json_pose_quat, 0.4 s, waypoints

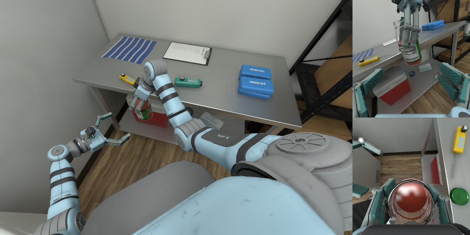R 551 -104 91, 35 31 -89, 66 -75 0, 74. L 507 10 51, 31 -91 -27, -93 -24 -27, 120. Camera 85 -35 600, 50 -28 -82, -49 -87 0
{"right": {"position": [0.551, -0.104, 0.091], "rotation": [0.087, -0.908, -0.344, -0.223], "gripper": 0.074}, "left": {"position": [0.507, 0.010, 0.051], "rotation": [0.281, 0.576, -0.549, 0.537], "gripper": 0.120}}

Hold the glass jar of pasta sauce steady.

{"right": {"position": [0.557, -0.085, 0.092], "rotation": [0.089, -0.907, -0.345, -0.226], "gripper": 0.064}, "left": {"position": [0.506, -0.008, 0.046], "rotation": [0.311, 0.630, -0.418, 0.576]}}
